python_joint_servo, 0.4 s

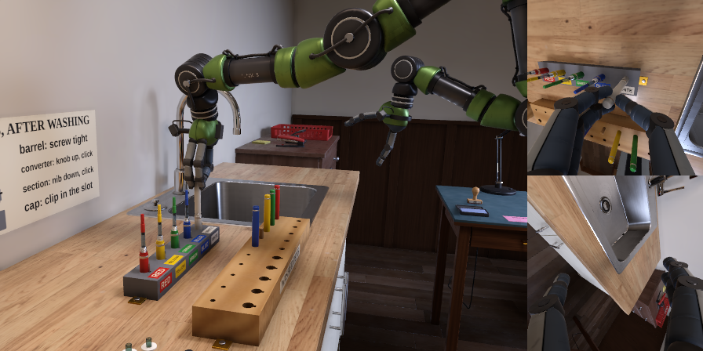R joints 20 -22 137 0 -109 2, 393 -339 201, 67 -27 -70, 64 -27 72, 126, tips 0 -75 146, 12 74 147, -12 74 147. L joints -9 49 37 24 -83 95, 721 118 144, 1 28 -96, -1 -96 -28, 1, tips 0 8 144, 12 -12 146, -12 -7 146. Torso joints 830. Base. Camera 306 1034 365, 27 -94 -20, -96 -28 2
right.servo_j([0.355, -0.388, 2.387, 0.001, -1.895, 0.033])
right.gripper.move(0.126)
right.move_thumb(0.000, -0.075, 0.146)
right.move_index(0.012, 0.074, 0.147)
right.move_middle(-0.012, 0.074, 0.147)
left.servo_j([-0.150, 0.848, 0.648, 0.416, -1.443, 1.663])
left.gripper.move(0.001)
left.move_thumb(0.000, 0.008, 0.144)
left.move_index(0.012, -0.012, 0.146)
left.move_middle(-0.012, -0.007, 0.146)
torso.move(0.830)
base.move(0.000, 0.000, 0.000)

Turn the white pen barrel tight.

left.servo_j([-0.149, 0.885, 0.574, 0.233, -1.817, 0.584])
left.gripper.move(0.000)
left.move_thumb(0.000, -0.001, 0.141)
left.move_index(0.012, -0.001, 0.142)
left.move_middle(-0.012, 0.001, 0.142)
